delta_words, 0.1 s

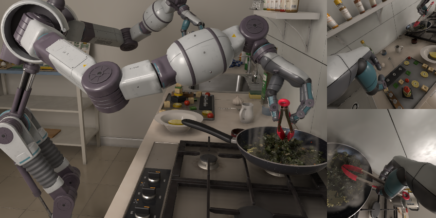R 331 281 788, -16 88 -45, 91 -4 -41, 22, tips 23 34 153, 30 77 154, 6 75 152. L 148 186 1612, -7 99 -16, -90 1 44, 7, tips 24 -38 133, 26 -78 135, 9 -54 93. Base. Camera 480, 0 32 95, 100 0 0

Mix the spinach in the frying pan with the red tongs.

R left 3 up 6 near 5 tipnear 3 ccw 2 tipleft 2 close 15t500533488i500480492m501487494 L right 0 open 1t500500500i500500500m500500500 B500500500
